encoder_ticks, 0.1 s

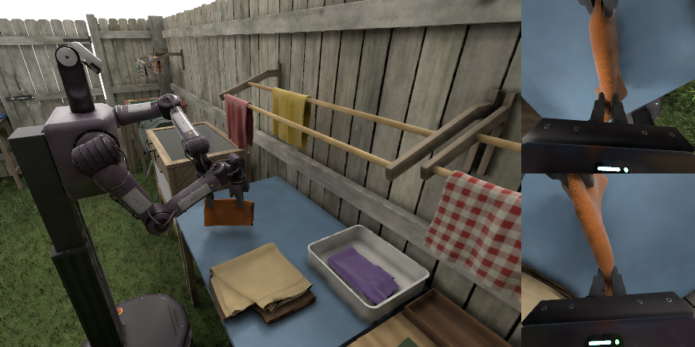R joints 21 -4 -9 93 3 -107 -133, 554 -138 154, 11 5 -99, 64 76 11, 11. L joints 98 -6 -113 85 -70 3 141, 440 -69 154, 11 6 -99, -64 -76 -12, 10. Torso joints 808. Base. Camera 150 -1094 811, 42 79 -44, 88 -47 -1
2282,1999,1947,3105,2087,831,536,11,3167,1982,758,3019,1249,2087,3650,10,808,0,0,2048

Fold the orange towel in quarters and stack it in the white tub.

2269,2002,1941,3144,2112,839,578,8,3203,1979,749,3043,1247,2086,3612,8,807,0,0,2048
